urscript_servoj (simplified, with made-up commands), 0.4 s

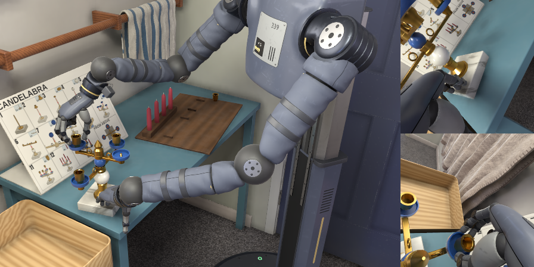R joints 29 29 -26 94 24 -74 22, 603 -234 222, -1 -1 -100, 100 7 -1, 32, tips 15 23 124, 24 70 126, 6 70 125, -10 41 62, -22 39 56. L joints 33 0 -42 47 68 -48 -79, 533 -66 36, 11 -15 -98, -10 98 -16, 96, tips 15 12 123, 21 -106 124, 4 -107 125, -13 -107 122, -28 -104 102. Torso joints 847. Base. Camera 735 935 882, -36 -79 -49, -91 40 3
right: servoj([0.4989, 0.4984, -0.4534, 1.6474, 0.4168, -1.2884, 0.3835])
right: rq_move(170)
right: set_thumb([0.015, 0.023, 0.124])
right: set_index([0.024, 0.070, 0.126])
right: set_middle([0.006, 0.070, 0.125])
right: set_ring([-0.010, 0.041, 0.062])
right: set_little([-0.022, 0.039, 0.056])
left: servoj([0.5725, -0.0043, -0.7335, 0.8136, 1.1810, -0.8459, -1.3744])
left: rq_move(0)
left: set_thumb([0.015, 0.012, 0.123])
left: set_index([0.021, -0.106, 0.124])
left: set_middle([0.004, -0.107, 0.125])
left: set_ring([-0.013, -0.107, 0.122])
left: set_little([-0.028, -0.104, 0.102])
set_torso([0.847])
set_base([0.000, 0.000, 0.0000])

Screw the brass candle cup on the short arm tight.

right: servoj([0.6614, 0.6047, -0.5306, 1.3711, 1.1561, -1.2105, -0.6376])
right: set_thumb([0.014, 0.023, 0.124])
right: set_ring([-0.010, 0.041, 0.065])
right: set_little([-0.021, 0.039, 0.059])
left: servoj([0.5728, -0.0043, -0.7330, 0.8125, 1.1818, -0.8461, -1.3756])
left: set_index([0.021, -0.105, 0.124])
set_base([0.000, 0.000, -0.0002])
